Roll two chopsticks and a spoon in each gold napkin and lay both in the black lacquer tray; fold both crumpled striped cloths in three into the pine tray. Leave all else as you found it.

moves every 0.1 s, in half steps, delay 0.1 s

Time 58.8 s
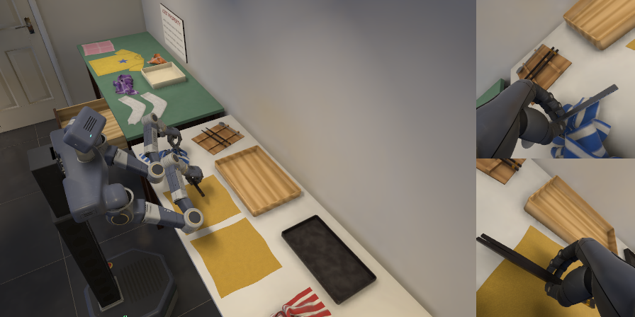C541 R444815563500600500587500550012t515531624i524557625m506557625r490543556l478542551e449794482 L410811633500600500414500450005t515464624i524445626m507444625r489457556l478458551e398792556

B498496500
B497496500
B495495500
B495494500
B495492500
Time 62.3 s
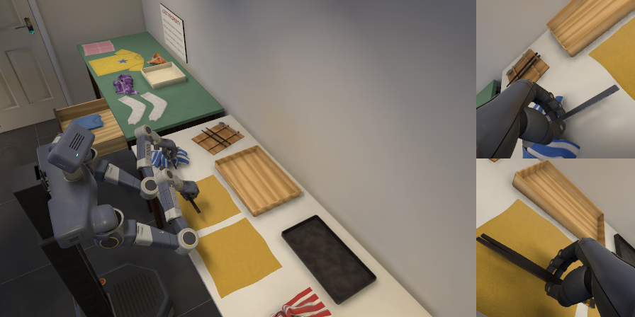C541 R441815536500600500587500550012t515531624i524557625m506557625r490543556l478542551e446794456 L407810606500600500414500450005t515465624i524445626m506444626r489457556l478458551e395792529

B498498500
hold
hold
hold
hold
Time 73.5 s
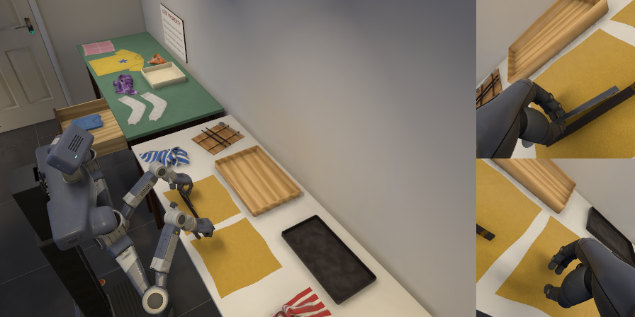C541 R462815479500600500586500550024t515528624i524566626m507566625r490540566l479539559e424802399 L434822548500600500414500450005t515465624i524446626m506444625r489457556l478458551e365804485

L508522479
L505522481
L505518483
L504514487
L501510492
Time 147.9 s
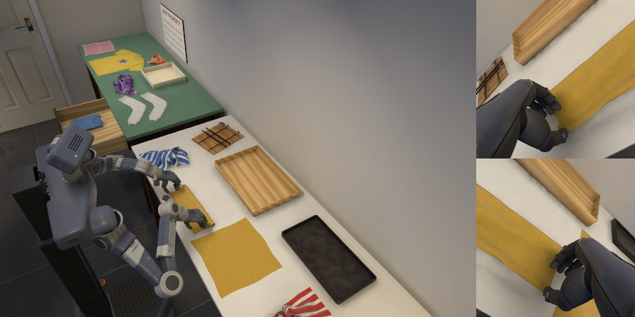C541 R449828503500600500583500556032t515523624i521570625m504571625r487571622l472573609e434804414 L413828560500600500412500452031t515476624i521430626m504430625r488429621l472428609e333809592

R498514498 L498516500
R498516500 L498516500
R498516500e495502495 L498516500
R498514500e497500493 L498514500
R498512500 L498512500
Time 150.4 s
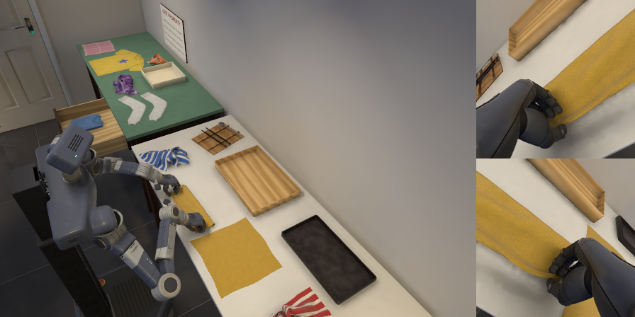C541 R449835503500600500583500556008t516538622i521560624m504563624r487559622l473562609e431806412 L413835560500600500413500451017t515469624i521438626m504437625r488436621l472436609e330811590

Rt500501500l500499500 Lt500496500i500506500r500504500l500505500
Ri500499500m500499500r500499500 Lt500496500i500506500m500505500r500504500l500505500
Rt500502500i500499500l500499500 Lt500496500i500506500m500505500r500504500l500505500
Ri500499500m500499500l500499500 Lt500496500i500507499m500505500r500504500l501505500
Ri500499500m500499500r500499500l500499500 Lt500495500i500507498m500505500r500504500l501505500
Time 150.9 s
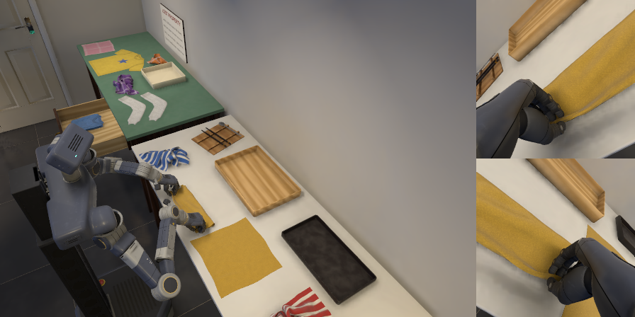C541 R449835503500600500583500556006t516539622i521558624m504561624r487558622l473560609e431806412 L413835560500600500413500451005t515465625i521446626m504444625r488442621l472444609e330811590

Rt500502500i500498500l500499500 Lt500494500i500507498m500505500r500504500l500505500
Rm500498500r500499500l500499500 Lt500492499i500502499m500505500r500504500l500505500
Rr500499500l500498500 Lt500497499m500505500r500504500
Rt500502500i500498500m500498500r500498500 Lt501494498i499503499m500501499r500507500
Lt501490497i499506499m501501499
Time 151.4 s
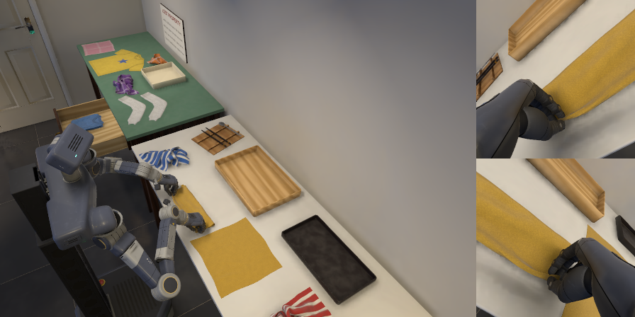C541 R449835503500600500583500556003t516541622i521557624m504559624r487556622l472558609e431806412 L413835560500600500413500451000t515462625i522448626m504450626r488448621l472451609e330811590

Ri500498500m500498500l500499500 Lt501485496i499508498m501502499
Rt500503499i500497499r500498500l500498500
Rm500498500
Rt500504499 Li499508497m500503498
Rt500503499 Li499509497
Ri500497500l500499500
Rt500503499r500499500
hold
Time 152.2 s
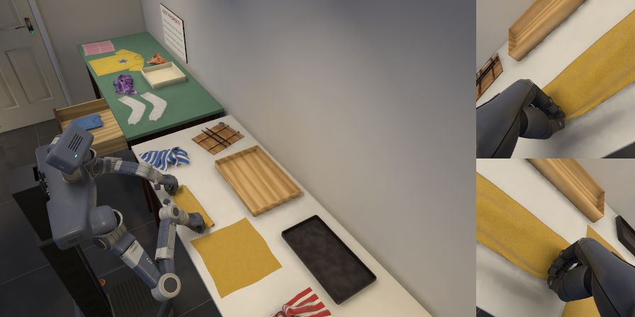C541 R449835503500600500583500556000t516542622i521556624m504557625r487554622l472555609e431806412 L413835560500600500413500451000t515461625i521448626m504449625r488453621l472451609e330811590

Rt500504499m500498500
R498500500r500499500l500499500
Ri499497499
Rt500505499i499496499r500499500
Rt501508497i500494498m500498499 Lt502483494i499510496m500505498
Rt502518492i500488495m500495497r500499500l500499500 Lt503472488i498516493m500508496
Rt504528485i499483492m501492496 L500500500t505463481i497522490m501510495
R500494500i498483492 L502496500
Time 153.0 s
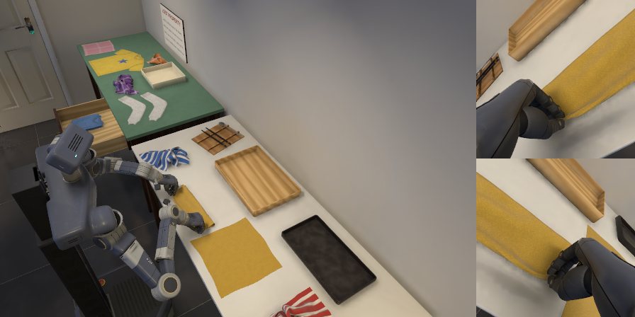C541 R449835503500600500583500556000t515544622i522555625m504554624r487551622l472553609e431806412 L413835560500600500413500451000t514460625i521448626m503449625r488453621l472451609e330811590

R504488503 L504490503t505464480
R507480505i500482492 L508480503m501511494
R509472506m500493497 L509472506t505463480
R513468506r500499500 L513468508
R515468509t504525487l501499500 L515466509
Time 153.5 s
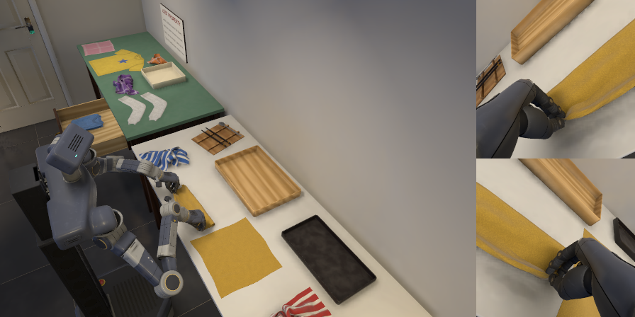C541 R451830504500600500583500556000t515547621i525553624m504554624r487551622l472553609e434804414 L415830561500600500413500451000t515459625i522448626m506449626r488453621l472451609e333810591

R514470511t504524487i494486493 L515468509e524478514
R515472509m501491496 L515472509e520478514
R517476509i494485493r500499500l500499500 L516478511
R518480511i496483493 L520482514
R522482514i498483492 L522482514
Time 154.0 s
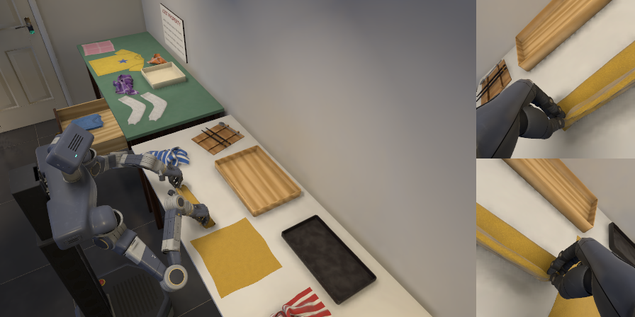C541 R456823507500600500583500556000t513549621i520554625m504556625r487550622l473552609e439800418 L420823564500600500413500451000t515459625i522448626m506449626r488453621l472451609e339805594

R526482515e518480513 L526480515
R530482515t508523487i502481491 L528482517500500498500
R530482515502500500500 L528484517
R528484517 L528484517
R526486515 L526486517
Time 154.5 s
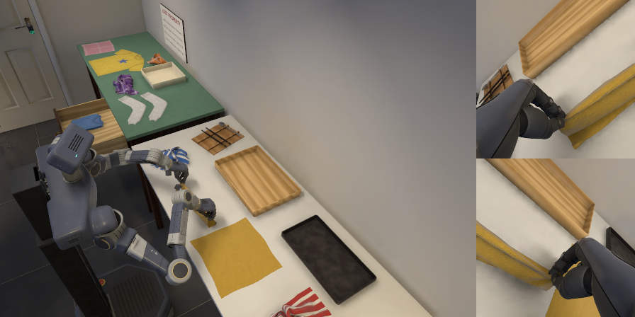C541 R463818511500600500583500556000t511549620i518555625m504558626r487549622l472551609e443796422 L428818569500600500413500451000t515459625i522448626m506449626r488453621l472451609e344801596

R524488514 L524488516
R520490512 L520490512
R515492507 L513492508e509486506
R508494503 L507494505
hold
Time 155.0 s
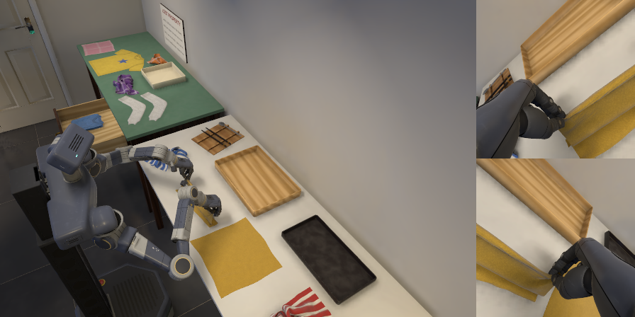C541 R469816514500600500583500556000t511549620i518555625m504558626r487549622l472551609e445793425 L433816572500600500413500451000t515459625i522448626m506449626r488453621l472451609e348797596

R500498500
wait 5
L498500502
hold
hold
hold
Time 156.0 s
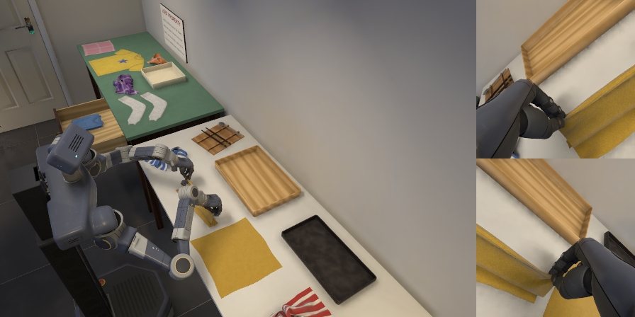C541 R470816515500600500583500556000t511549620i518555625m504558626r487549622l472551609e445793426 L434816573500600500413500451000t515459625i522448626m506449626r488453621l472451609e348797597

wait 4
R498496498 L496496499
R496494497 L496494499
R496490497 L496490499
R496486497 L496486497
R496484499 L494482497
R496484499e506484501 L494482497
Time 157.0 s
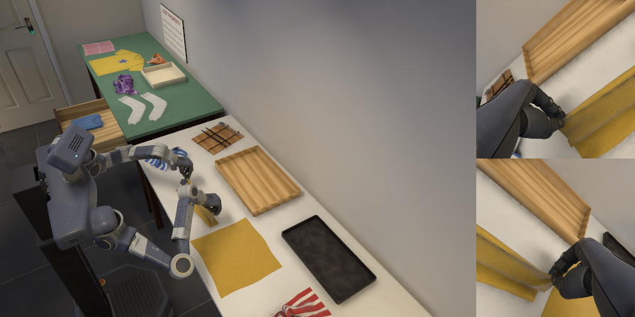C541 R469814514500600500583500556000t511549620i518555625m504558626r487549622l472551609e446792426 L433814572500600500413500451000t515459625i522448626m506449626r488453621l472451609e349796597

R494484497 L494482497
R495482495 L494482497
R496484497 L494482497
R496486499 L494484497
R498490498 L496488499
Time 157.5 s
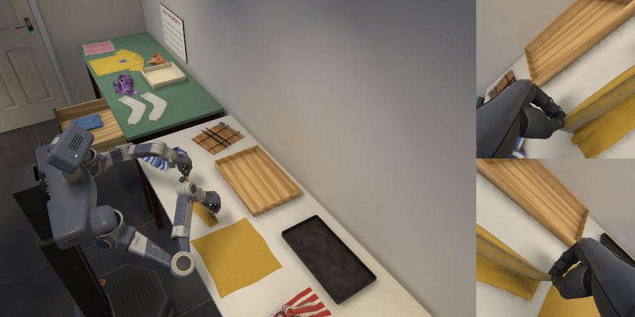C541 R468810514500600500583500556000t511549620i518555625m504558626r487549622l472551609e447789426 L432809572500600500413500451000t515459625i522448626m506449626r488453621l472451609e350794598

R498492498 L496492499
hold
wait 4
L496498499
R496496497 L496496497
L494492497
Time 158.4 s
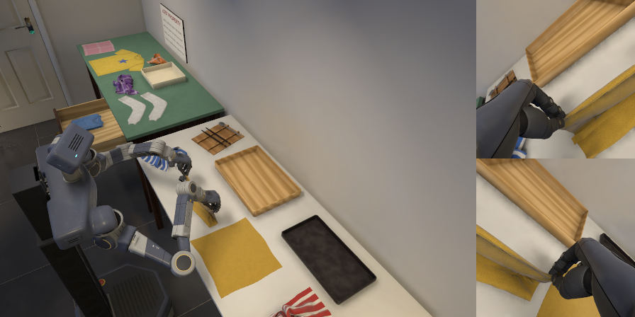C541 R468808514500600500583500556000t511549620i518555625m504558626r487549622l472551609e447788426 L432808572500600500413500451000t515459625i522448626m506449626r488453621l472451609e350793598

R496494497 L492488497
R496494497 L490486496
R496492497 L489486494
R496492497 L489486494
R494494497 L491486494
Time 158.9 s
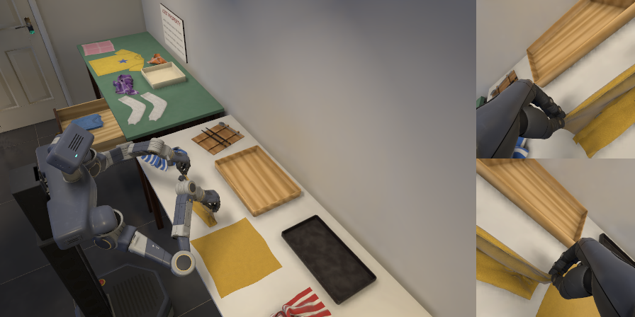C541 R468807513500600500583500556000t511549620i518555625m504558626r487549622l472551609e447788426 L430805571500600500413500451000t515459625i522448626m506449626r488453621l472451609e351792598

R494494497 L491486494
R496494497 L490488496
L492490497
R498496500
L496496499
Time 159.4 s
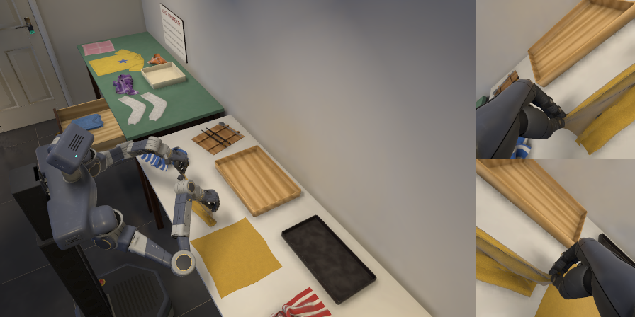C541 R467806513500600500583500556000t511549620i518555625m504558626r487549622l472551609e448788426 L428802570500600500413500451000t515459625i522448626m506449626r488453621l472451609e351791598

hold
hold
hold
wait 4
R498498498 L496496497
R496496497 L494494497
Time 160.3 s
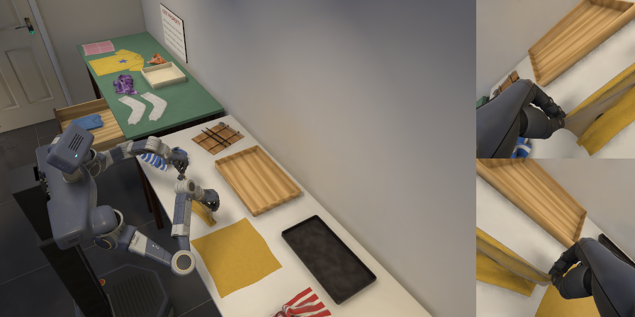C541 R467806513500600500583500556000t511549620i518555625m504558626r487549622l472551609e448787426 L428802570500600500413500451000t515459625i522448626m506449626r488453621l472451609e351791599

R496494497 L492492497
R498494498 L492490497
R498492498 L492488497
R498492498 L490488496
R496494499 L492490497
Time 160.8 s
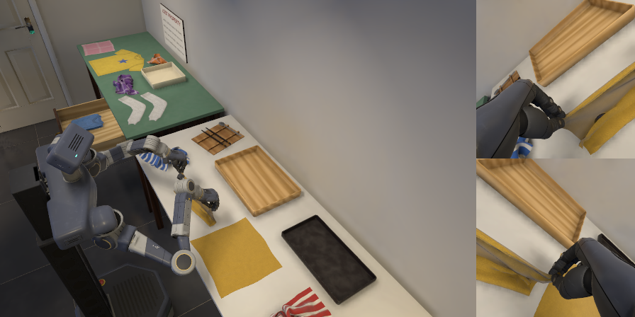C541 R467804513500600500583500556000t511549620i518555625m504558626r487549622l472551609e448787426 L427800569500600500413500451000t515459625i522448626m506449626r488453621l472451609e352790599

L494494497
R498498498
L496498499
hold
hold
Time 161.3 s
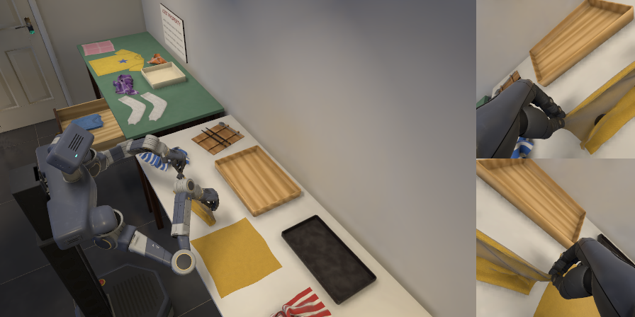C541 R467804513500600500583500556000t511549620i518555625m504558626r487549622l472551609e448787427 L426799568500600500413500451000t515459625i522448626m506449626r488453621l472451609e352789599

hold
hold
hold
R498502498 L496504499
R498504498 L496510499500498500500e496500501
R498510498498498500500 L494518497
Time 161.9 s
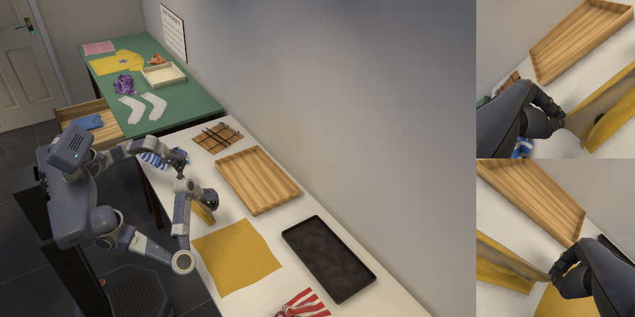C541 R466804513500600500583500556000t511549620i518555625m504558626r487549622l472551609e448787427 L426799568500600500413500451000t515459625i522448626m506449626r488453621l472451609e352790599

R496514497 L490522496500498500500
R494516497500498500500 L489526496500496500500
R492516497 L489526496500496500500
R491516492502498498500 L487524492502496498500
R488514490503498496500 L482520489503496496500
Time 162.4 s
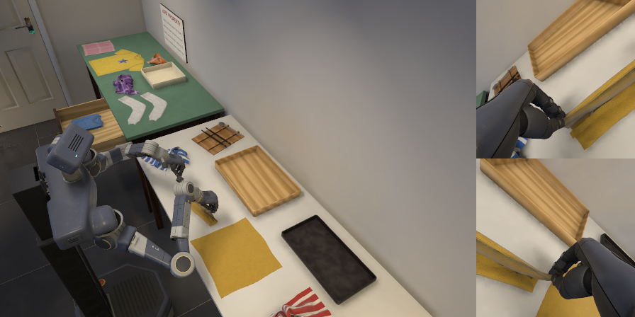C541 R465808512500600500582500557000t511549620i518555625m504558626r487549622l472551609e447789426 L424806567500600500414500448000t515459625i522448626m506449626r488453621l472451609e349793598

R480514486503498494500e489512480 L474518485503496496500
R474514485503498494500 L470516483503496494500
R472514483505498493500 L469516480505496493500
R470514483505498493500 L467518478505496493500e480514497
R470516483505498493500 L469520480505496493500
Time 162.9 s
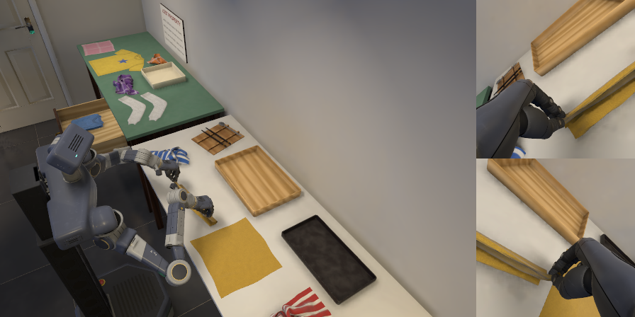C541 R460813509505600504580493559000t511549620i518555625m504558626r487549622l472551609e443794420 L417811563506600503416507445000t515459625i522448626m506449626r488453621l472451609e345799597

R472518483503498494500 L473520481503498494500
R474522485503498496500 L474524483503498496500
R478526486502496498500 L474528485502498498500
R478530486502496498500 L474534485502498498500
R476532486e472520475 L476536484
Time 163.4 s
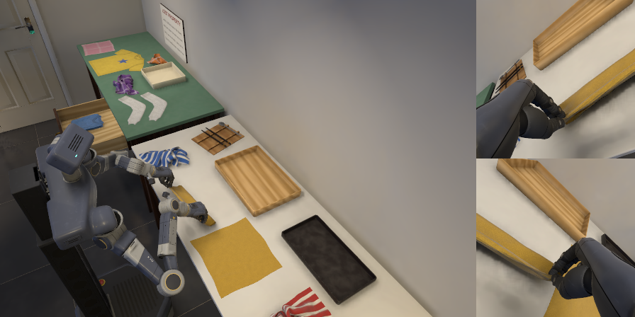C541 R454819505509599507579488561000t511549620i518554625m504558626r487549622l472551609e436801413 L410818558510599506418512444000t515459625i522448626m506449626r488453621l472451609e339804595

R476534486500498498500e472518475 L476536484500498498500
R478534486500498498500e470520475 L476536486500498498500
R480532488500498498500e471520479 L480534488502498500500
R483526491502498498500e475514481 L484528489502498500500
R489520492e480508484 L487520492
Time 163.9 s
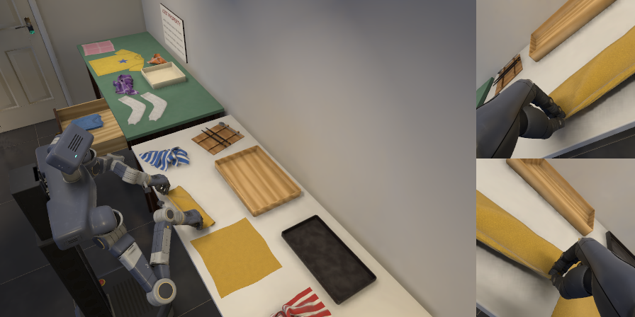C541 R448828502511599508577487562000t511549620i518554625m504558626r487549622l472551609e428806407 L405828555511599508419513442000t515459625i522448626m506449626r488453621l472451609e332809593

R493512493e487504492 L491514494
R494506497
hold
hold
hold
R496502497498500500500 L496502499
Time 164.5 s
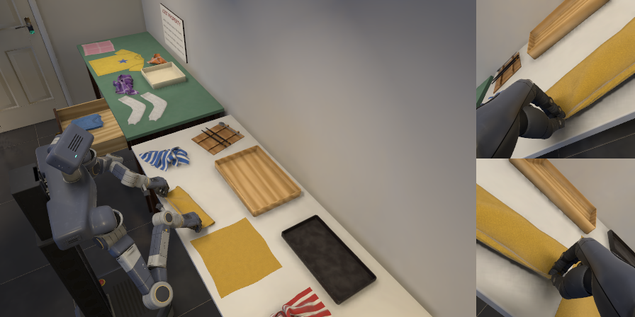C541 R447830501511599509577486562000t511548620i518554625m504558626r487549622l472551609e425808405 L404830554511599508420513442000t515459625i522448626m506449626r488453621l472451609e330809592

R494506497498500502500 L494506499498498502500
R494510497497500504500 L492510497495498503500
R492512497497500506500 L492514497497500506500
R492510497497500504500 L494512497
R494508497498500502500 L496508497497500504500
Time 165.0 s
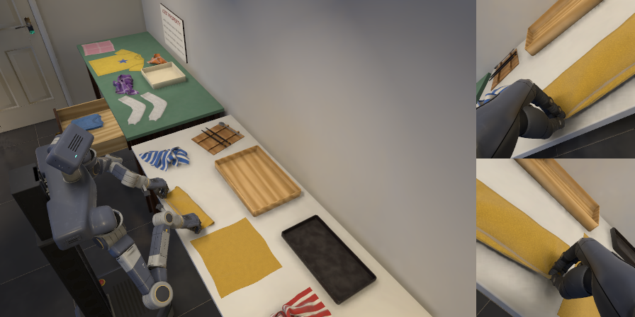C541 R446833500508599507577489562000t511549620i518554625m504558626r487549622l472551609e425808405 L402833553508599506420510441000t515459625i522448626m506449626r488453621l472451609e329810591

R496504497498500502500 L496504497
hold
hold
L498498500
Rt508522488i501482492 Lt504464481l500499500
